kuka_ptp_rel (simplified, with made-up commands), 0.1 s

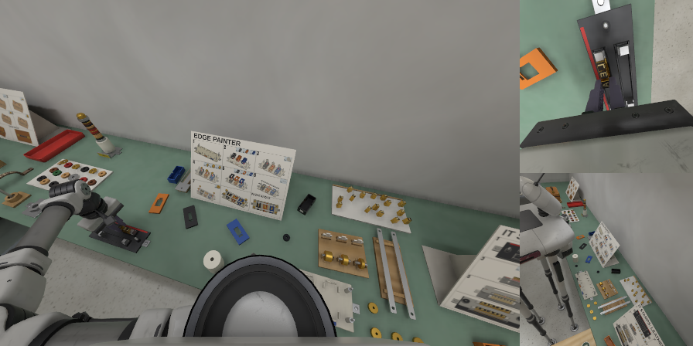R joints -99 88 102 75 89 78 -50, 528 532 46, 0 0 -100, -96 28 0, 12. Torso joints 666. Base. Head 0 49. Camera 248 0 674, 66 0 -75, 0 -100 0

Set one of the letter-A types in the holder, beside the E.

PTP_REL {A1 -0.28, A2 -0.26, A3 -0.04, A4 0.17, A5 0.10, A6 -0.47, A7 -0.37}
GRIP(0.0)
